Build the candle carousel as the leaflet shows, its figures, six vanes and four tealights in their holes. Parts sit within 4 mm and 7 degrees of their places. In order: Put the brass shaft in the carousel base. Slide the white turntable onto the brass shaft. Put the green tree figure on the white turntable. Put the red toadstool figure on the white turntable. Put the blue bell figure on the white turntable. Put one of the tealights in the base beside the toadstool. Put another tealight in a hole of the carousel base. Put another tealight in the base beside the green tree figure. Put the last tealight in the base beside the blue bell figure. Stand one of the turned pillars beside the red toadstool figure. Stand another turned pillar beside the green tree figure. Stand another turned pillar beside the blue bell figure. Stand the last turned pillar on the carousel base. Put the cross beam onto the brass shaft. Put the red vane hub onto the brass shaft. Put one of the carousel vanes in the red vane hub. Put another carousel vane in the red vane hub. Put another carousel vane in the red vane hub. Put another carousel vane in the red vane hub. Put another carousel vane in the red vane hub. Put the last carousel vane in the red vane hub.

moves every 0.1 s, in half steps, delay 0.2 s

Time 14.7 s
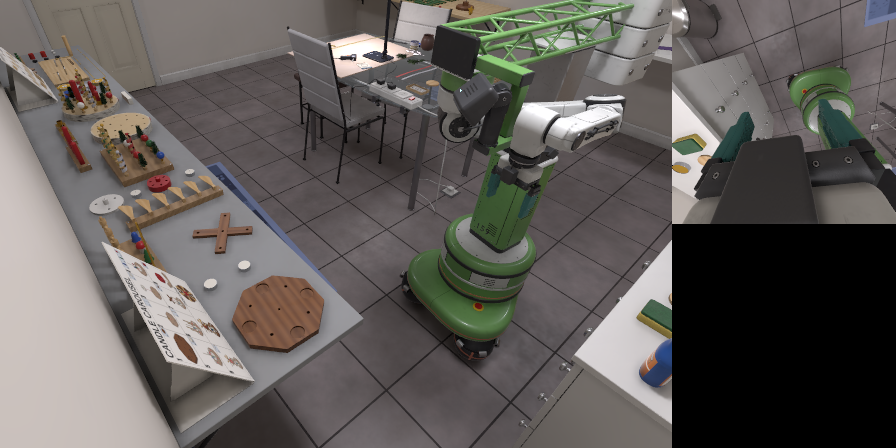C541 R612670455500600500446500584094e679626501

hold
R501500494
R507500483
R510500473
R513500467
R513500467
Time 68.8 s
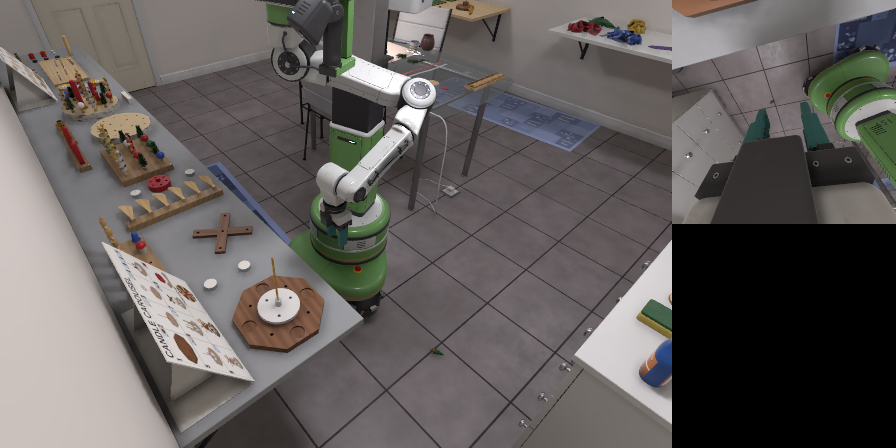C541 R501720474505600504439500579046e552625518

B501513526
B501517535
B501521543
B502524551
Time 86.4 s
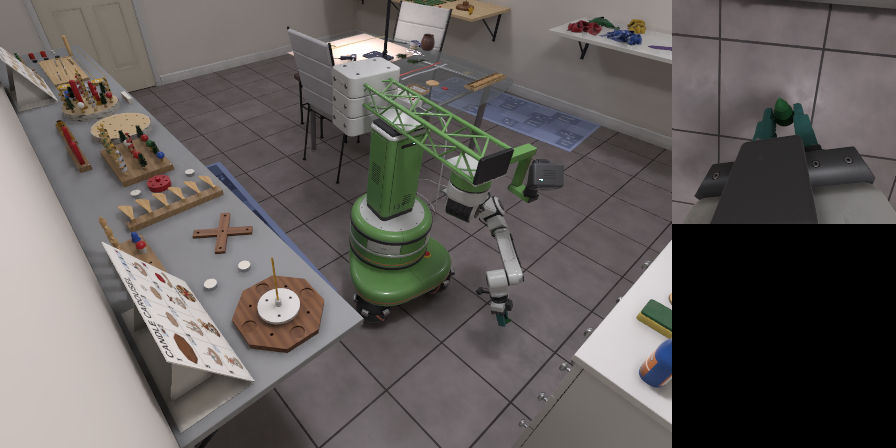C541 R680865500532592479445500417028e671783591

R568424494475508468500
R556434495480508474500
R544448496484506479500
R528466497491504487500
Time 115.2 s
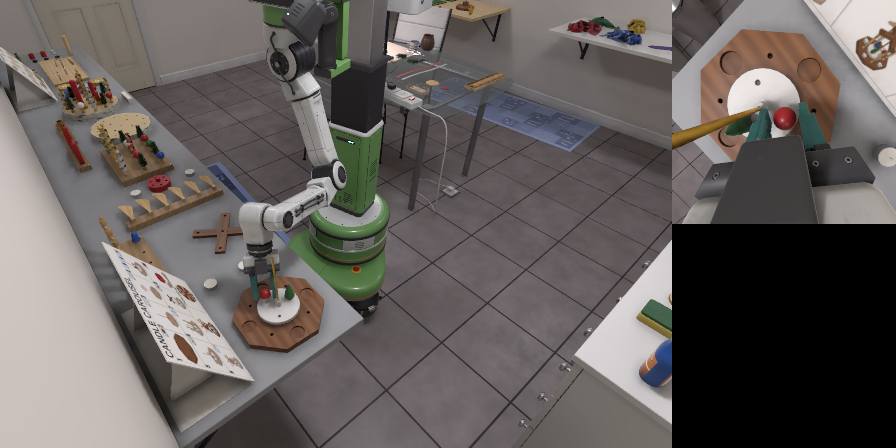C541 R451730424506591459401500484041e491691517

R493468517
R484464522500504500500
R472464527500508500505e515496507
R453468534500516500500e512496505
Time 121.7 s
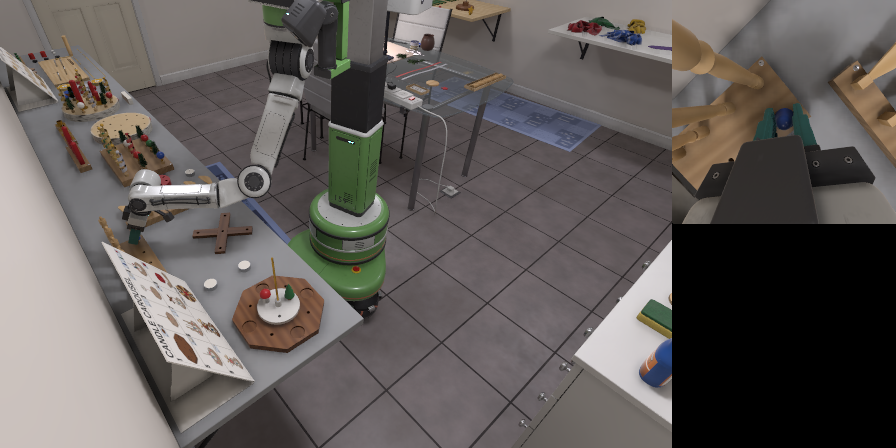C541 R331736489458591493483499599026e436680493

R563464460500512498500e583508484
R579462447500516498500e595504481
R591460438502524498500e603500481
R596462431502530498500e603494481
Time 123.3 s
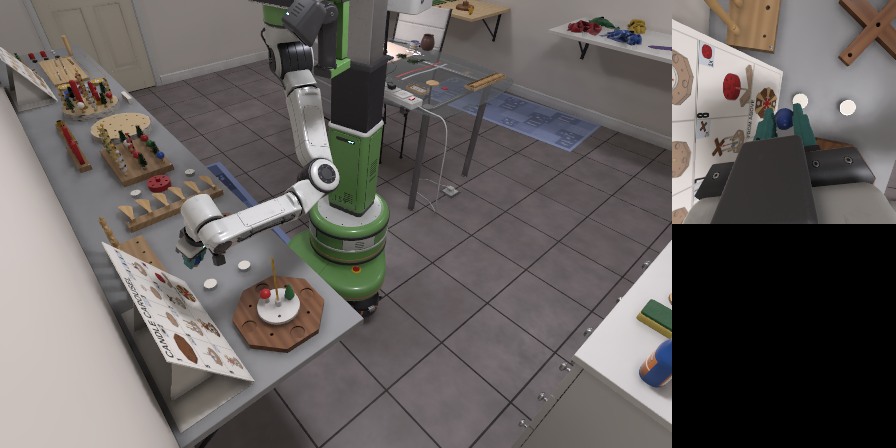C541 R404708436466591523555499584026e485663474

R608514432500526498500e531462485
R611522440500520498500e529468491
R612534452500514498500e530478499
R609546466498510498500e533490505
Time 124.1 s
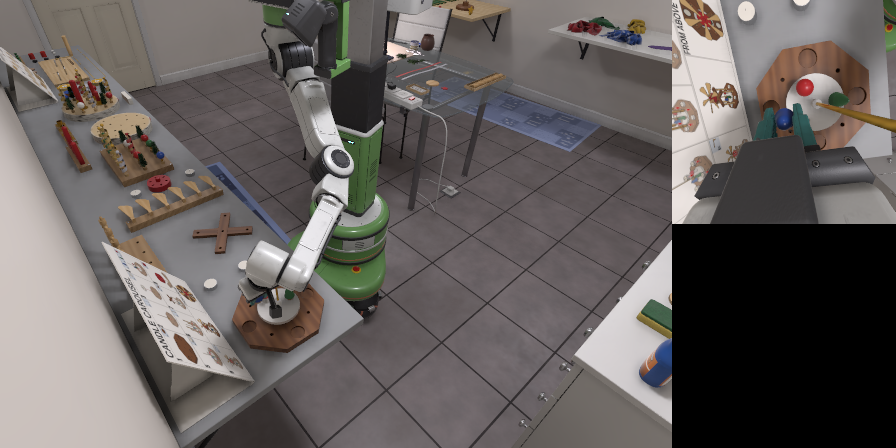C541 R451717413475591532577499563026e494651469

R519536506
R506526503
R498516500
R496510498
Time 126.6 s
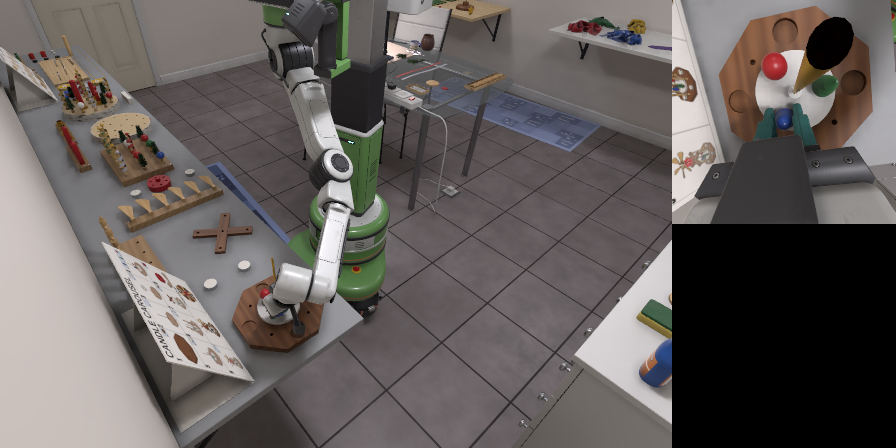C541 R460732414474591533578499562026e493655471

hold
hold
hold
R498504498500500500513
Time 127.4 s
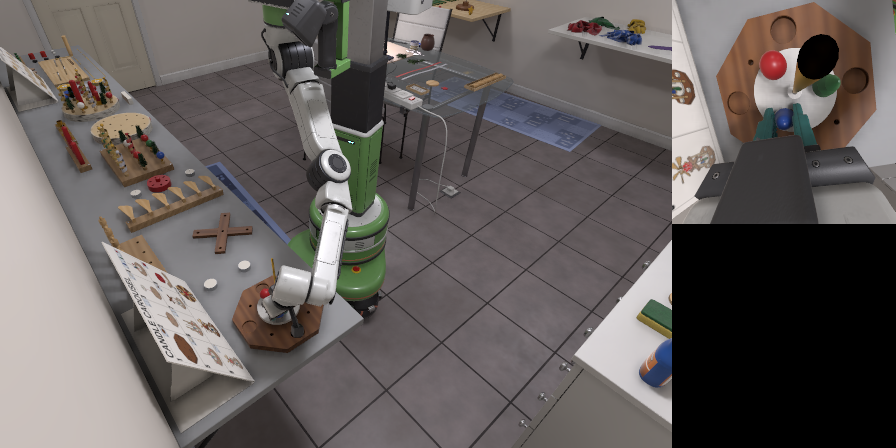C541 R460733414475591534580500561026e491655470

hold
R498500498
R500494496
R503482492
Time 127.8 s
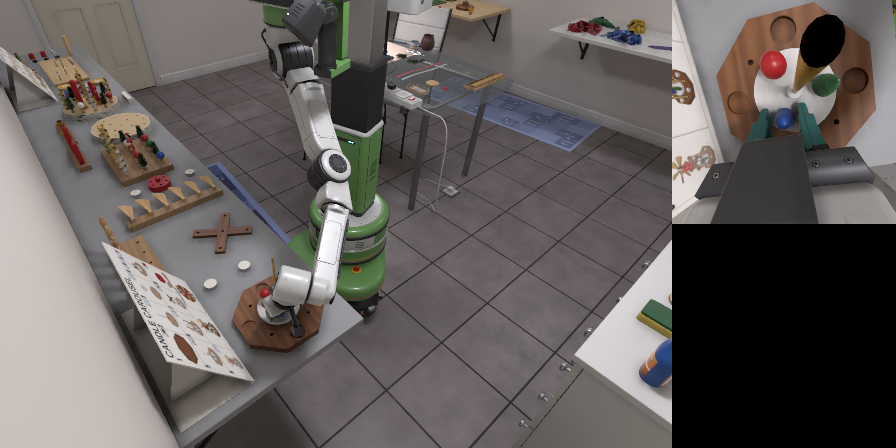C541 R460733414475591534580500561039e491655470

R507470487
R511462487
R515458489
R522458500500498498500
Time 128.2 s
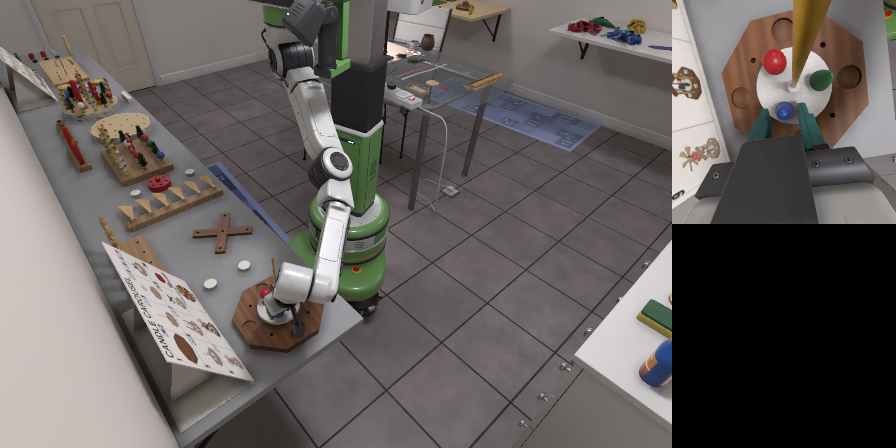C541 R462728412475591534580500561039e492653470

R530462517500496498500
R538470543498492498519e585508552
R538474565498488498500
R528480582496484496500
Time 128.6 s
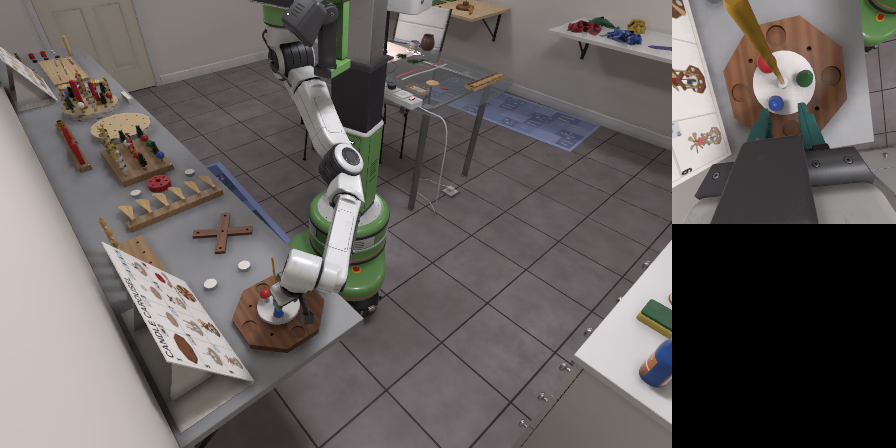C541 R466720412475591533579499562039e499651471

R508486592495480494500
R485492598495478494500
R459498596495478494500e534546589
R434508588497478494500e513546573
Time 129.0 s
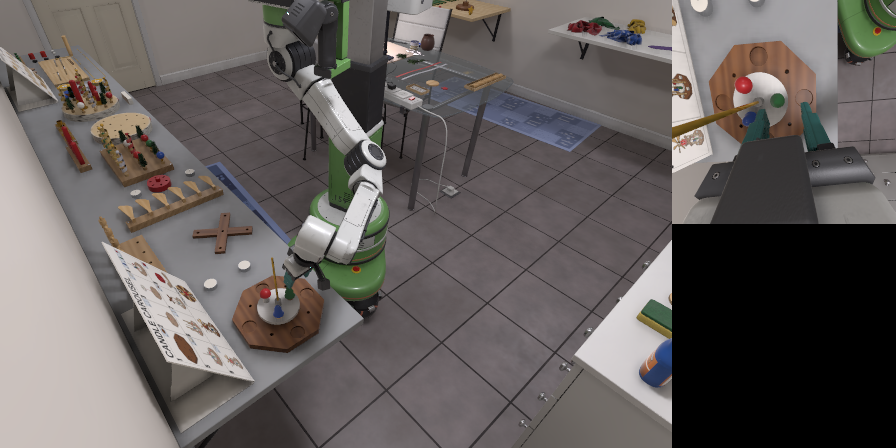C541 R473714431474593525570500572051e517658489

R413516582497478494500e493546559
R400524573497480494500
R394532566497484494500
R393538558497486494500
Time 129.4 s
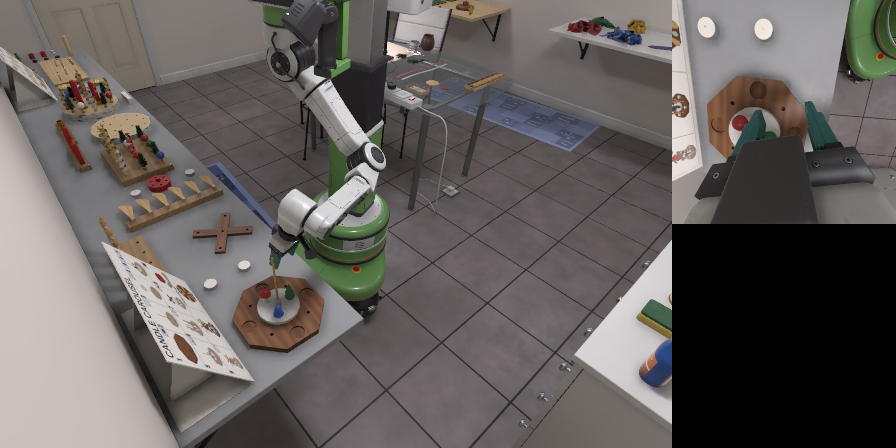C541 R458715449475595517557500582058e519669505

R396542550500488496500
R411544540500490498500
R428544531500494498500
R448538521498496498500
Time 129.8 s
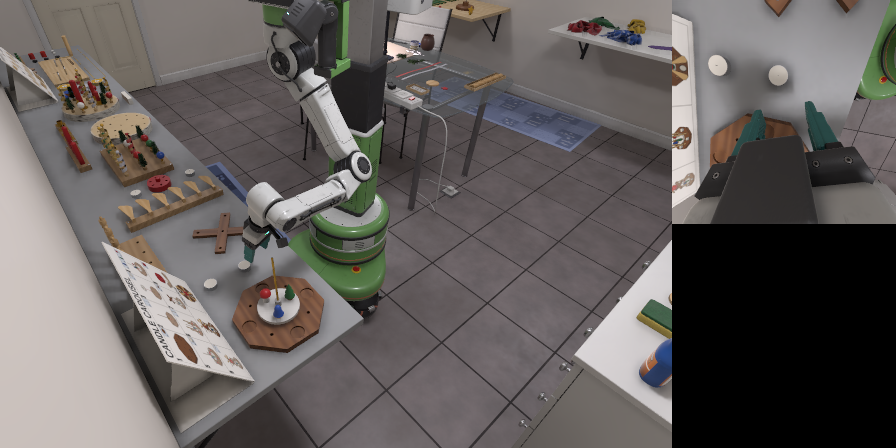C541 R437723461476596513548500588058e509679509

R467530511
R482522504
R492516501
R496510500
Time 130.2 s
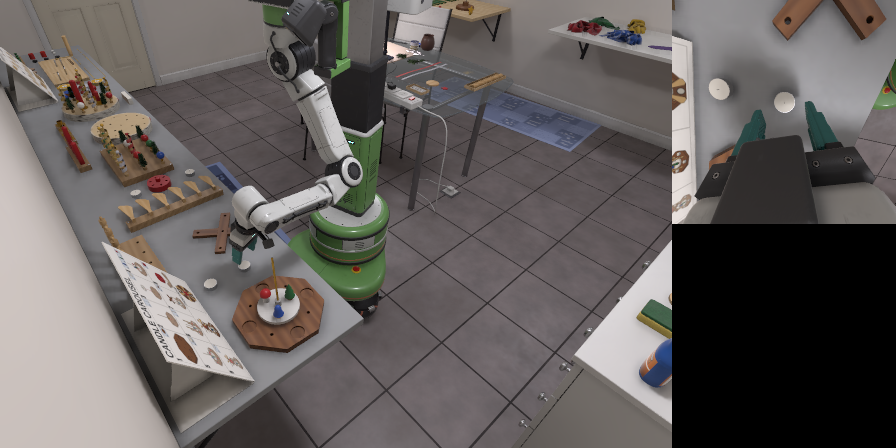C541 R428730465477597512546500589058e503683510

hold
hold
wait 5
R496510498
R494520501
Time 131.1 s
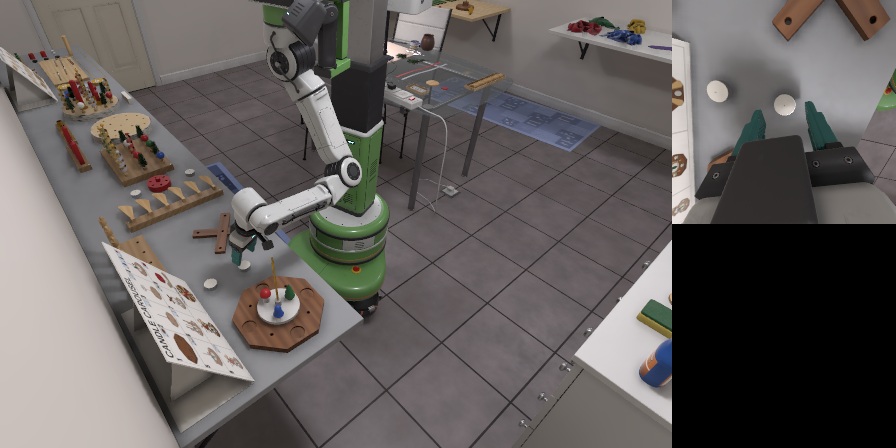C541 R428731466477597512546500589058e502684511

R492532501
R490540503
R490544503
R490540503500500500460
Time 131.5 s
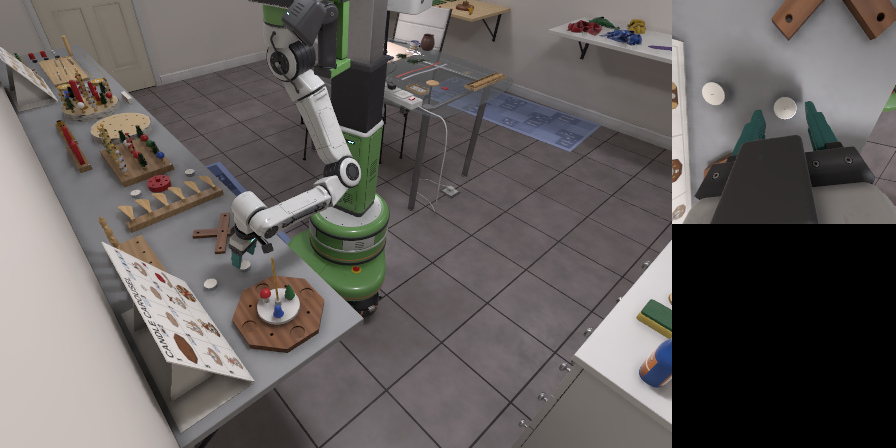C541 R427735466477597512546500589058e502684512

R492528501500500500460
R494516501500500500460
R496508498500500500460
R496504498500500500460
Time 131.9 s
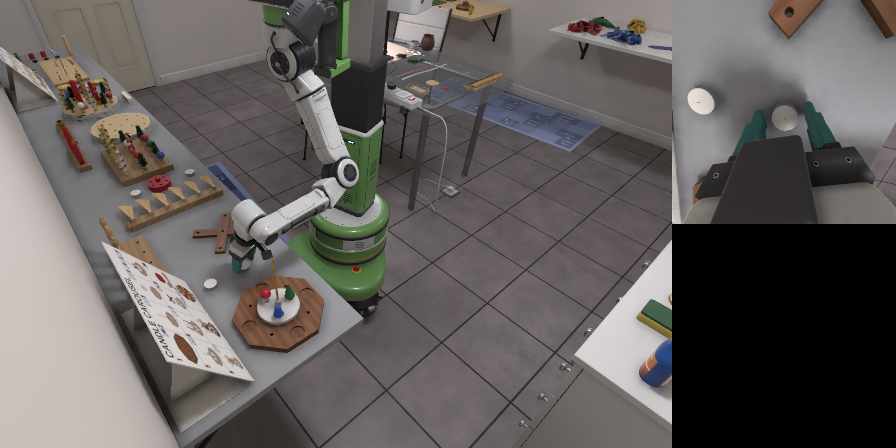C541 R426742467477597512546500589051e500686513

R496502498500500500462
hold
hold
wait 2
R498500498
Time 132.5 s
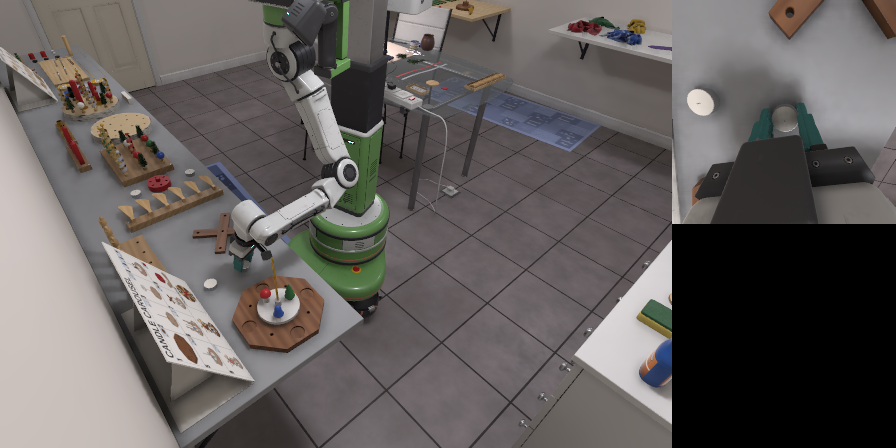C541 R425742467477596512546500589036e500686513

R500494496
R507486487500498500500
R514476477502494500500
R526468459502484498500
R537464440500476498500
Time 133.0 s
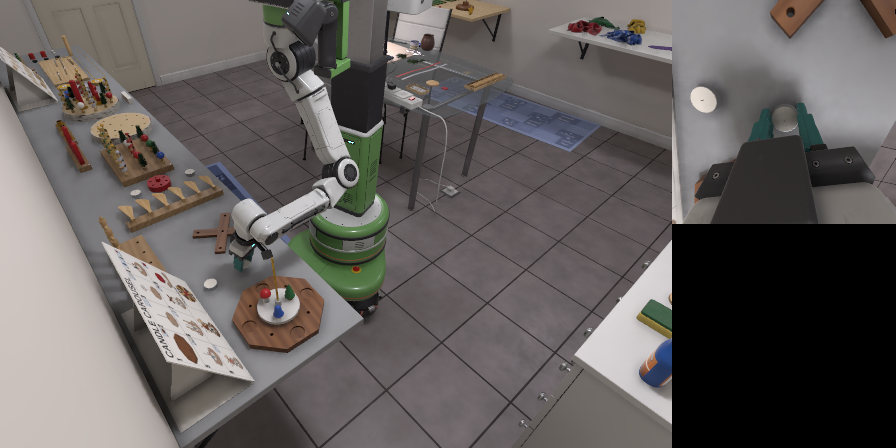C541 R426740466476596512545500589036e500685513

R548468427500468500500
R551476421500464500500
R548488427500468500500
R537500442498478500500
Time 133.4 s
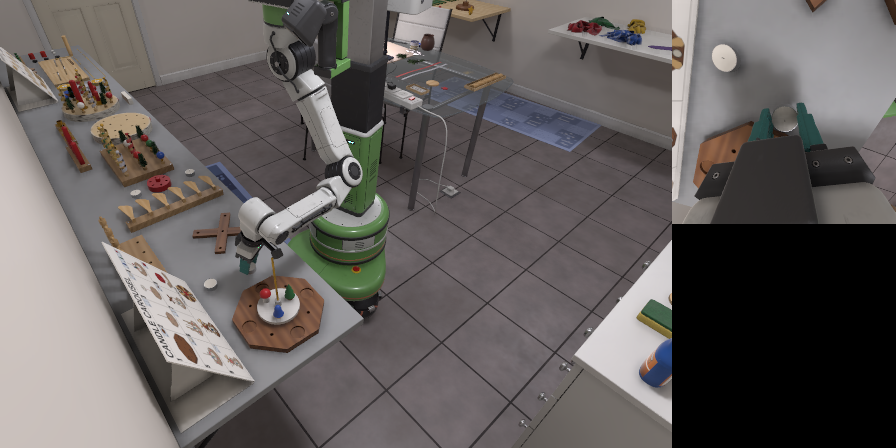C541 R433733456476597509534499594036e503683509

R525510462498486500500
R512516479
R505518489500498498500
R500518496
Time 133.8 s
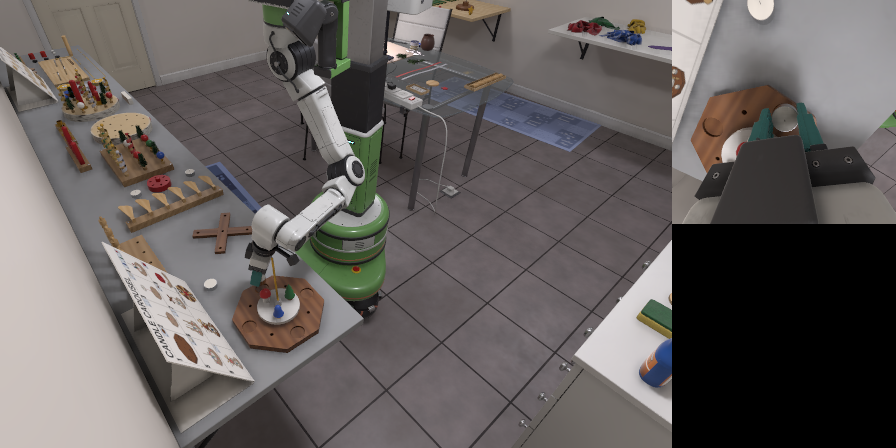C541 R442731443474596504514500599036e504681507

R496514500
R496512500
hold
hold
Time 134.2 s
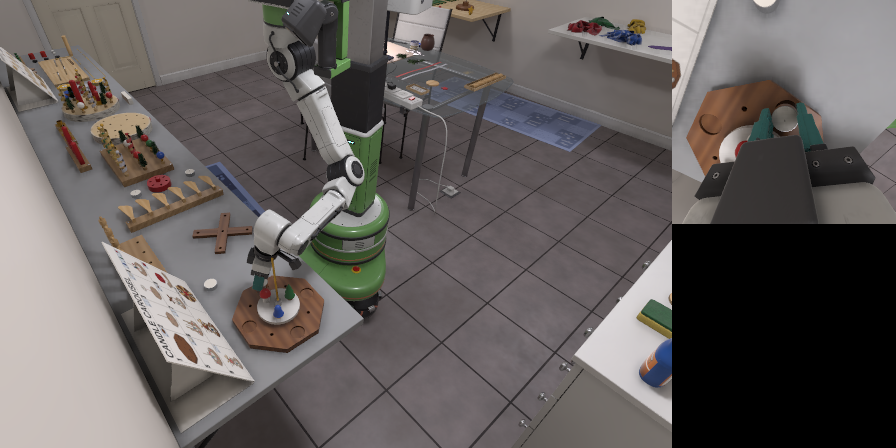C541 R443734441474597503512500599036e504681507

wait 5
R498504500
R498506500
R496510500
R496512500
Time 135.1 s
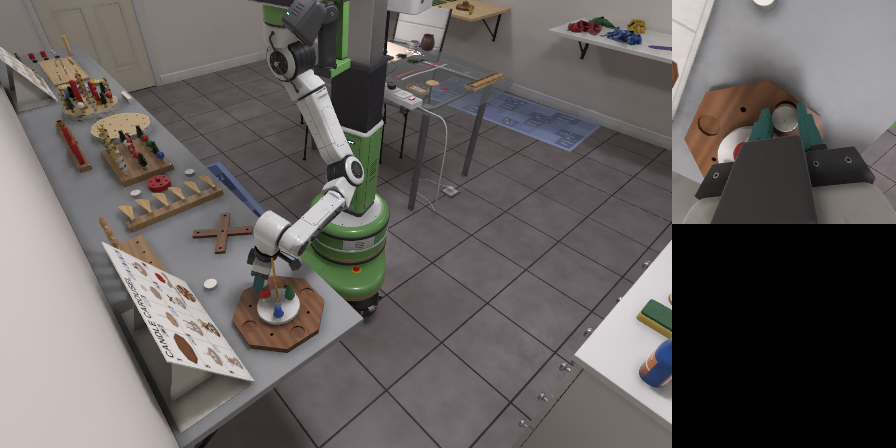C541 R444735441474597503512500599036e504681507

R496514500500500498500
R498516500
R498516498
R498514498
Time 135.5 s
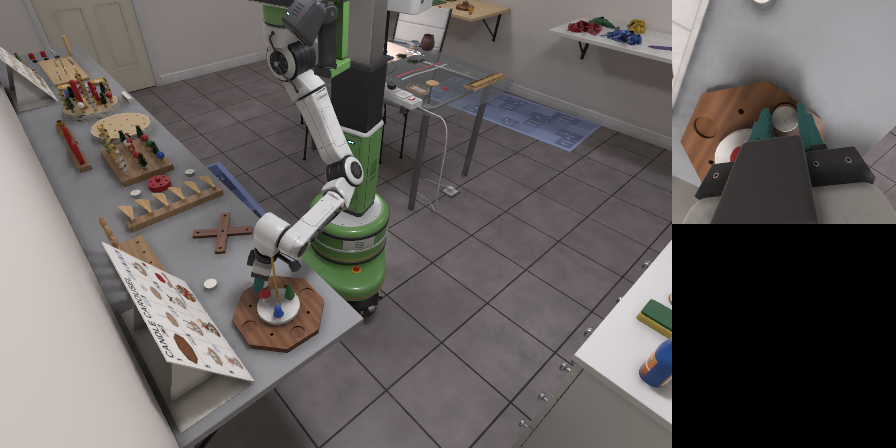C541 R443737441475597504512500599036e503681507

R498510500
R498508500
hold
R496506498
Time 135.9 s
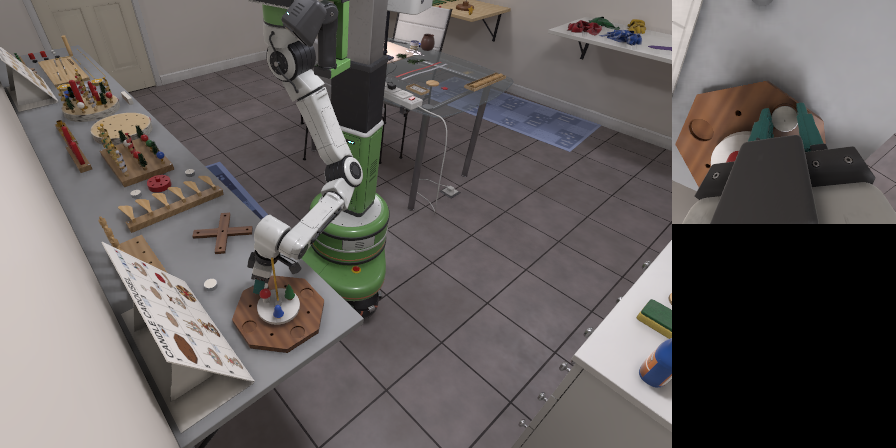C541 R443739441475597503512500599036e503682508

hold
hold
R496506498500500500510
hold
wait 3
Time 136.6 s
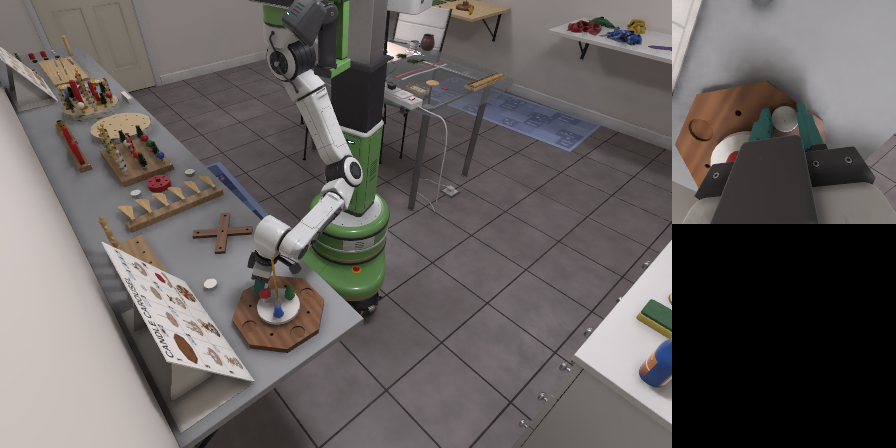C541 R443739441475597504512499599037e503682507

R498502500
R500498500
R500492498
R502484498
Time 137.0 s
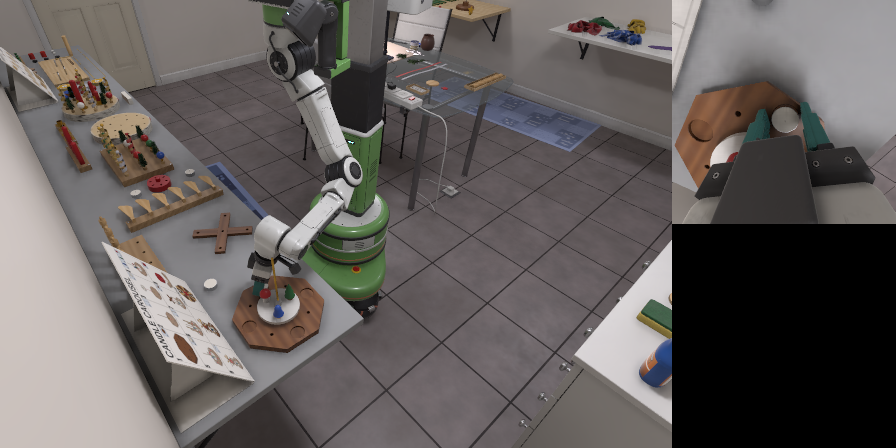C541 R443739441475597504512500599046e502682508

R504474498
R500466498
R488464501
R464472505500498500512
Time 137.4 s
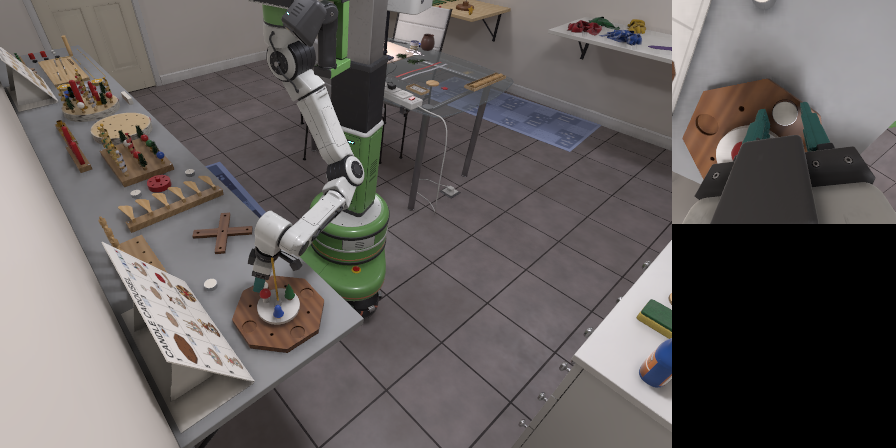C541 R444734441475597503512500599046e504681507

R440480507500494500500
R417488510500490500500
R397494511500486498500
R389500514500484500500
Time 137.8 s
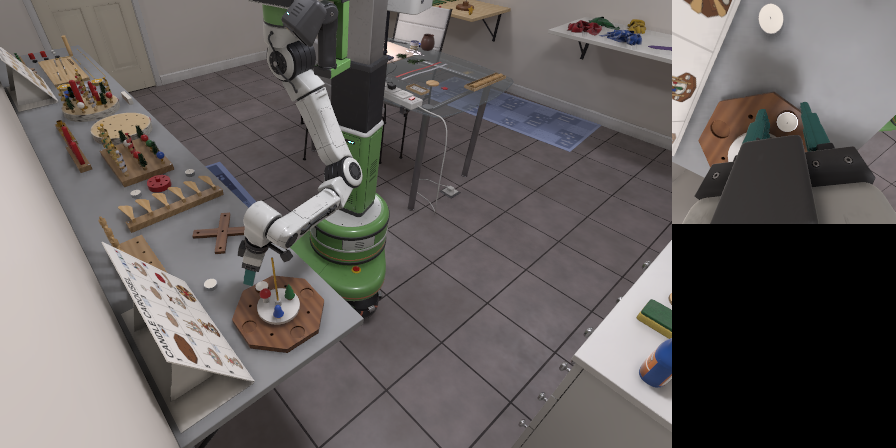C541 R436728442475597502509500600046e502681505

R395506514500484500500
R411512512500488500500
R430514508500492500500
R452518504
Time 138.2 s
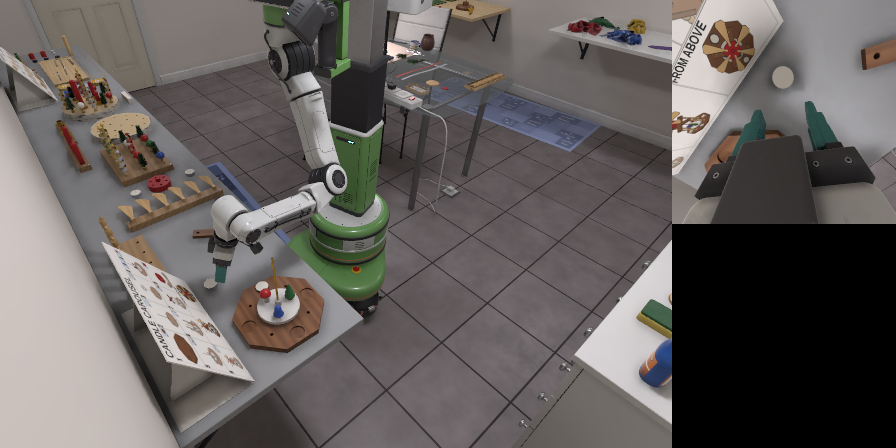C541 R414728446475597500498499600058e490683499

R472520503
R486518501
R494512499
R496508498
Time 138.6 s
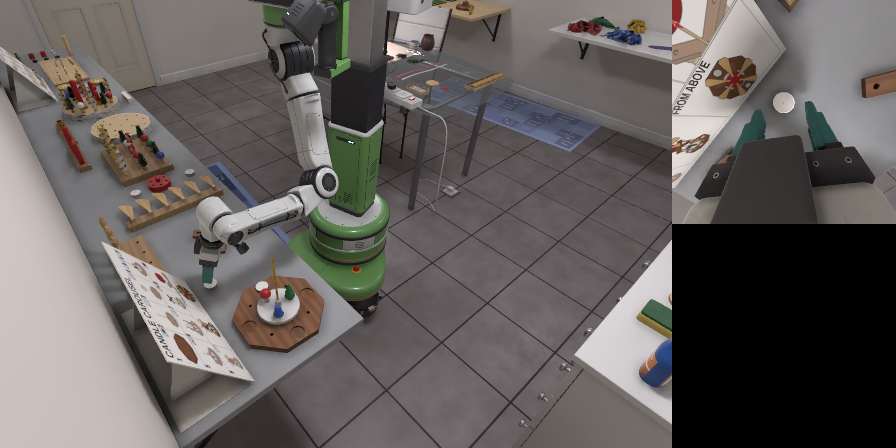C541 R406731447475597499496499600058e484684497

R496506498
hold
hold
hold
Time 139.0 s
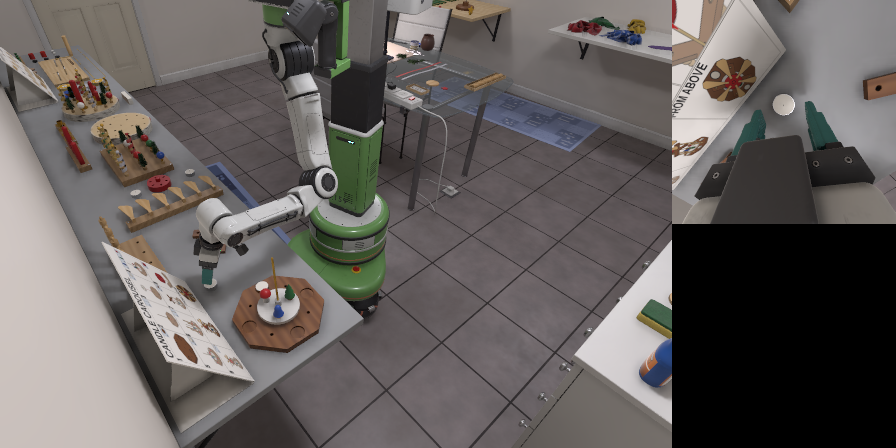C541 R405732447475597499496500600058e483684497

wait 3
R496510498
R494520499
R492532497
R490540497498500500500
R488540497
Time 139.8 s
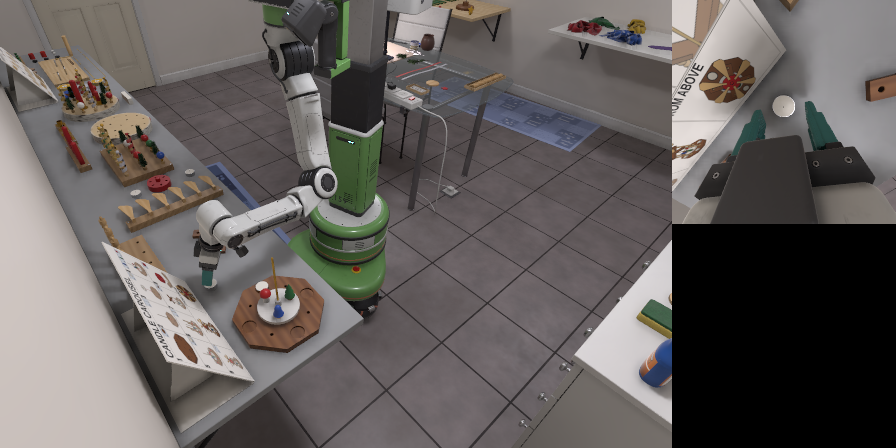C541 R405734447475597499496500600058e483684497

R490538497500500500460
R492528497500500500460
R494516499500500500460
hold
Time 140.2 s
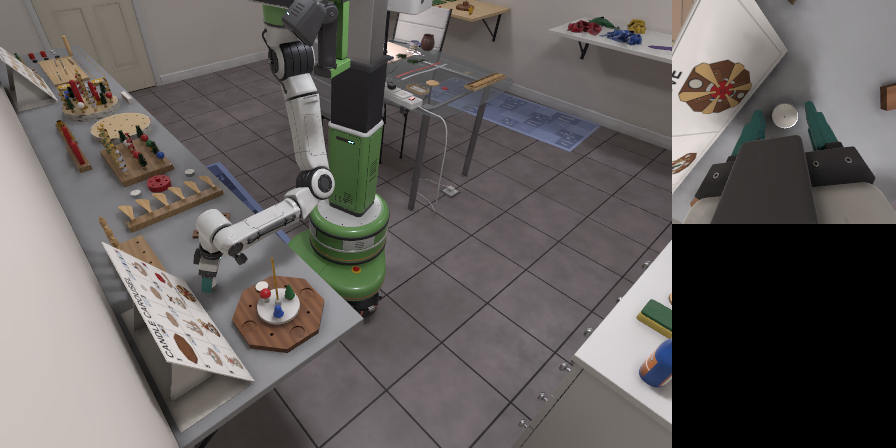C541 R403741446475597499496500600058e481685499

R496506498500500500460
R498504498500500500460
R498504498500500500490
R498504498500500500490
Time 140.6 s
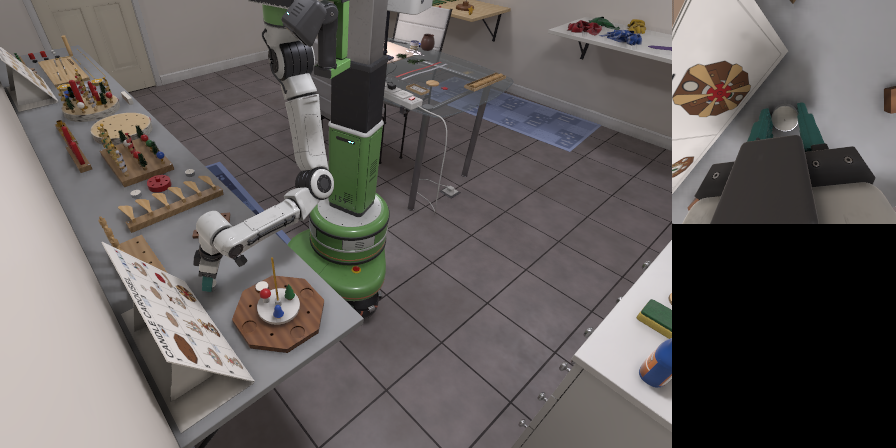C541 R403742446474597499496500600037e480686499

R496504498500500500490
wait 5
R498500498
R500494498
R503484492
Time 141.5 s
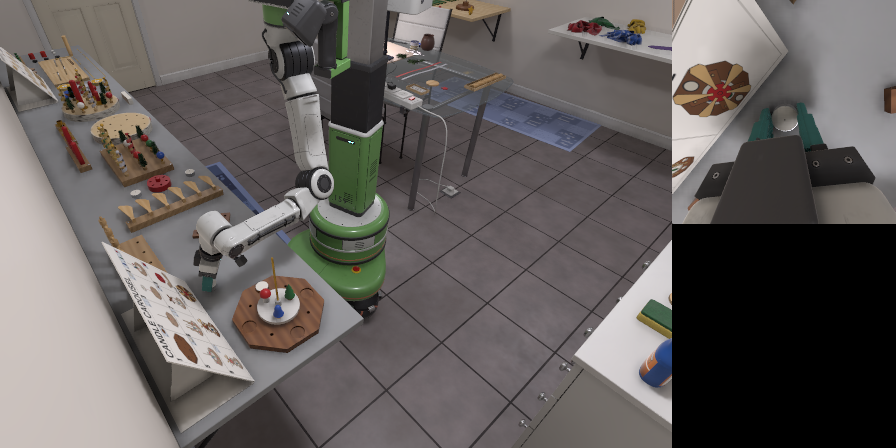C541 R403742446474597499496500600036e480686499

R508476481500502500500
R517464464500506500500
R525458447502510500500
R540456432502512500500
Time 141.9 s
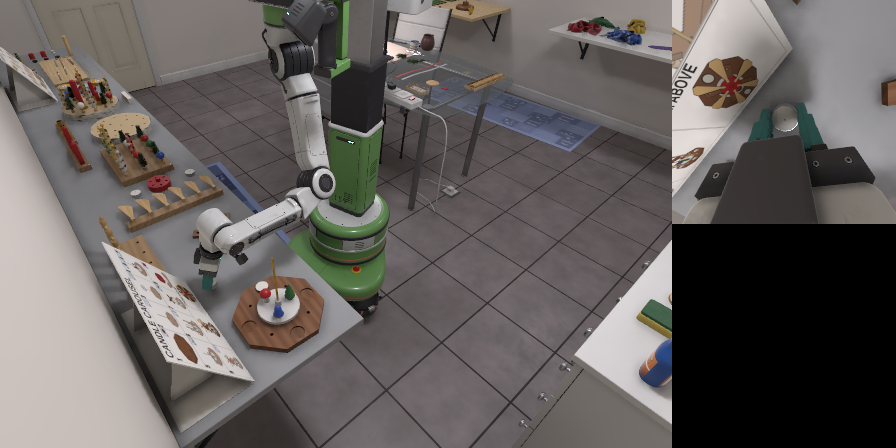C541 R405737444474597499497500600036e481685498

R553460421500512500500e536454453
R565470416498512500500
R573484417500510500500
R577500423500508500500
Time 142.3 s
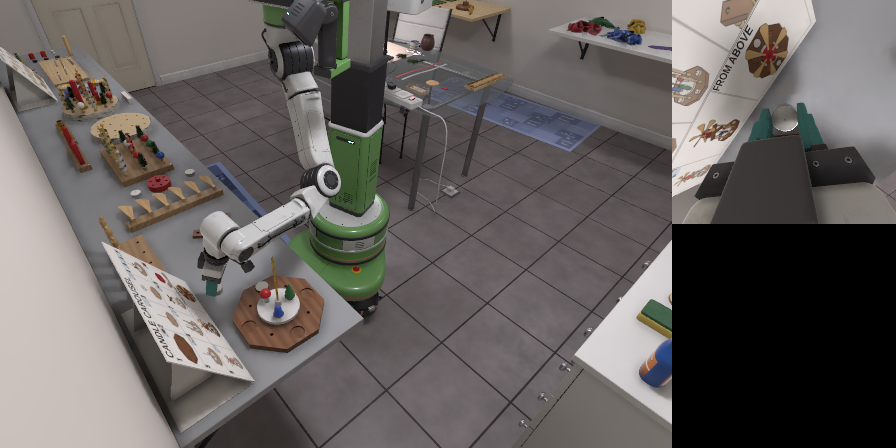C541 R415728429474597502506500600036e485677488

R578510429500506498500
R571520441
R558524455
R539526468498500500500
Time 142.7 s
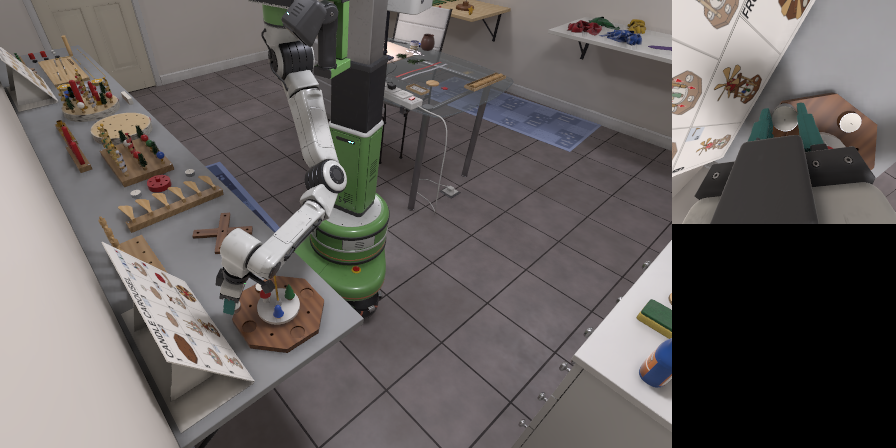C541 R431727413474597503512500599036e489669481

R522526482
R509524491
R502520498
R498514500
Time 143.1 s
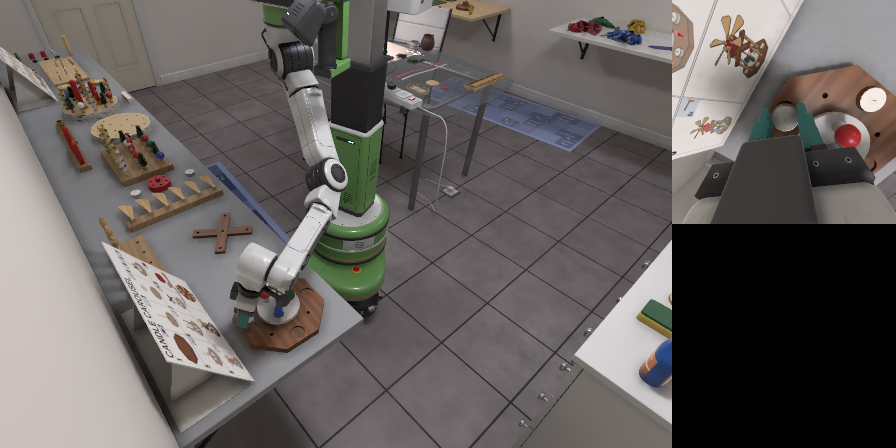C541 R439732408474597503512500599036e490667479

R496510500
hold
R498504498
hold
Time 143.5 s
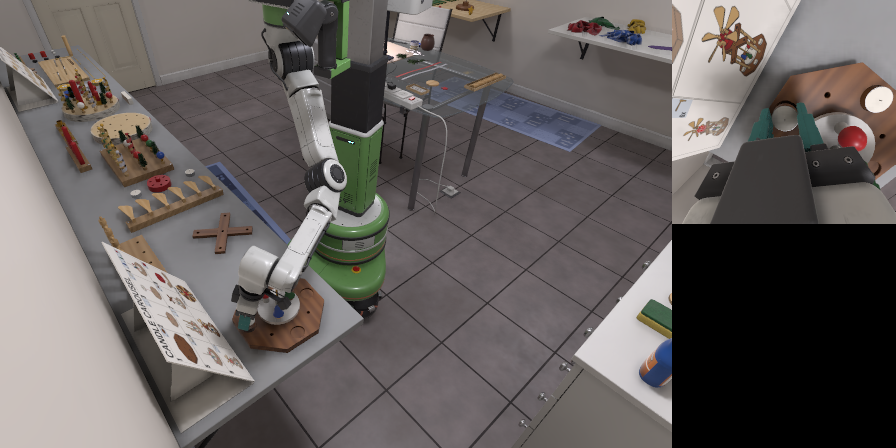C541 R439734408474597503512500599036e489667479

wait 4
R496506500
hold
R496510500500500498500
R498512500
R498516500
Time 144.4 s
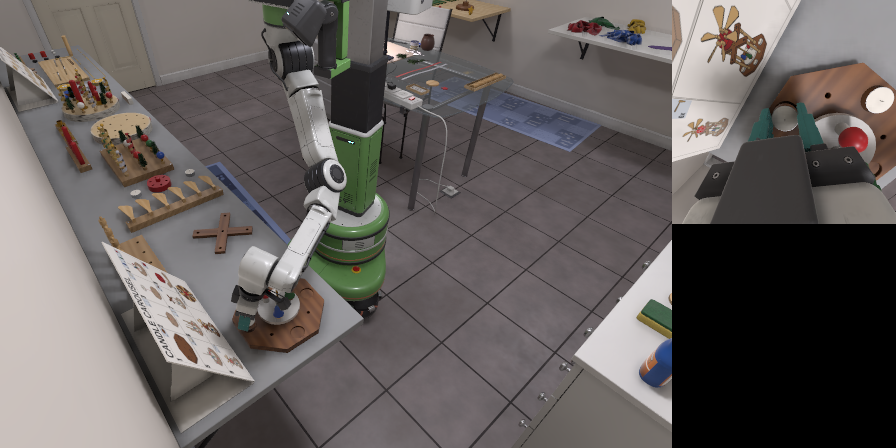C541 R439735408474597503512500599036e489667479

R498518500
R498516498
R498514498
R498510498
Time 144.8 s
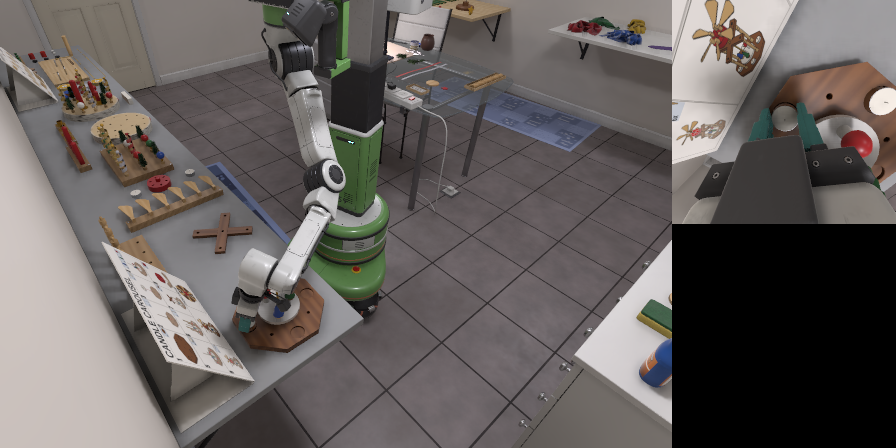C541 R439737408475597503512500599036e488668479

R498510500
hold
hold
hold
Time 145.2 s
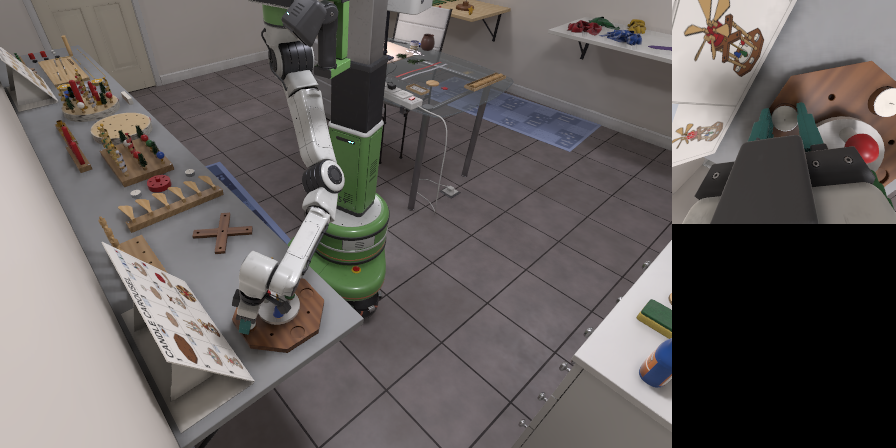C541 R439739408475597503512501599036e487668479

R498506500500500498510
hold
hold
hold
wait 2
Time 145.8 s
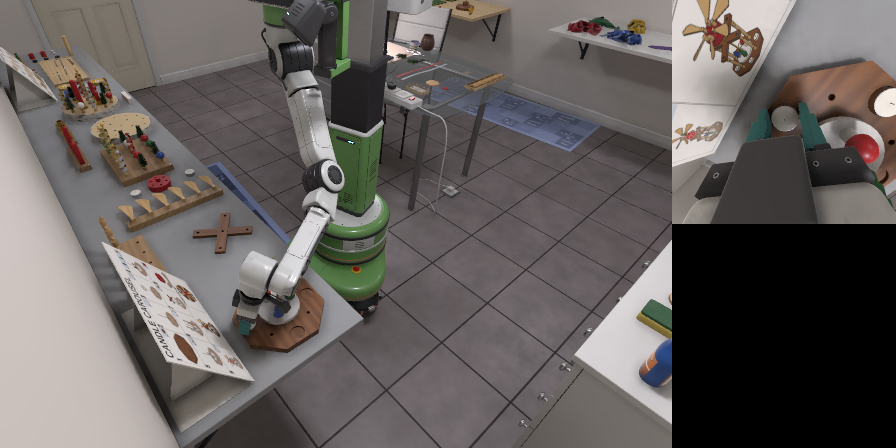C541 R439739408475597502512501599046e487668479

R498500498
R500492498
R502480500
R500470502e528490501
R491462509e528492503
